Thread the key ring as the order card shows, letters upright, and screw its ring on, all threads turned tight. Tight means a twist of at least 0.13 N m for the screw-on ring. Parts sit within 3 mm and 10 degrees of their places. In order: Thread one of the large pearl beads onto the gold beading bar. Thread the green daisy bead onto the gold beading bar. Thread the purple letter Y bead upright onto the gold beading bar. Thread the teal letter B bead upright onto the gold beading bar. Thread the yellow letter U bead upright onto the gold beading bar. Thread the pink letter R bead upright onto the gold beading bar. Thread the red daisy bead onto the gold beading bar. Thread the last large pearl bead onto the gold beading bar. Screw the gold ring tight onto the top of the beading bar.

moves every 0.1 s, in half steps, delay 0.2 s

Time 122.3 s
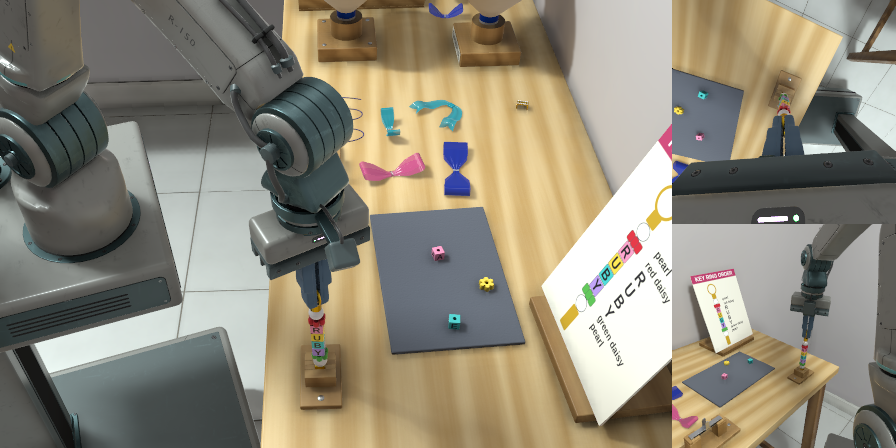C544 R491661385501600500407501462003e428561432

R499500503500614500500
R501500502502614499500
R500502500502614499500
R501502502502614499500e503500501
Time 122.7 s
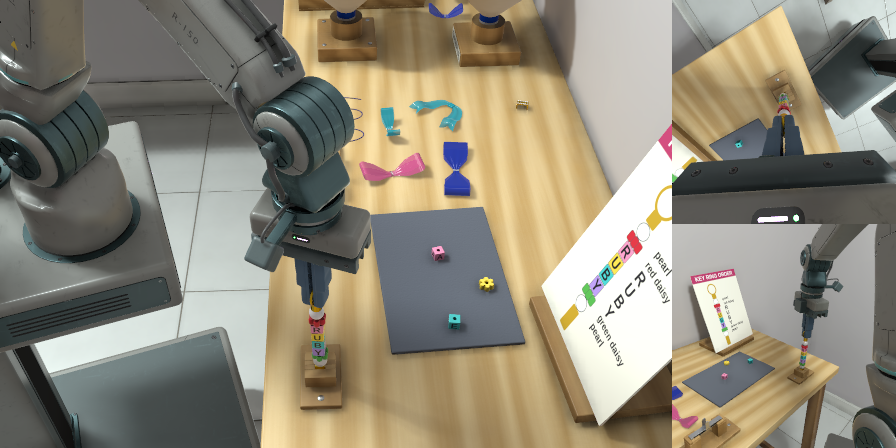C544 R491661385501600499410501544003e429561434

R501500502502614499500
R501500502502614499500
R501502502502614499500
R503502501500596500500
